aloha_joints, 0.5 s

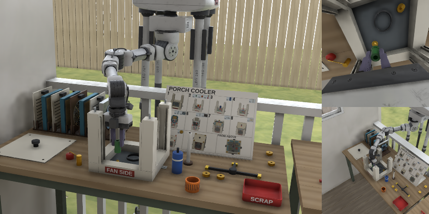R joints 33 88 -98 63 -87 81 -150, 886 -18 97, 0 1 -100, 2 100 1, 24. Torso joints 671. Base. Camera 2147 493 658, -93 -25 -29, -27 96 3
[0.579, 1.532, -1.717, 1.096, -1.523, 1.419, -2.610, 0.22, 0.671, 0.000, 0.000, 0.000]

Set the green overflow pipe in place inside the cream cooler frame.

[0.569, 1.497, -1.742, 1.077, -1.549, 1.380, -2.615, 0.18, 0.671, 0.000, 0.000, 0.000]
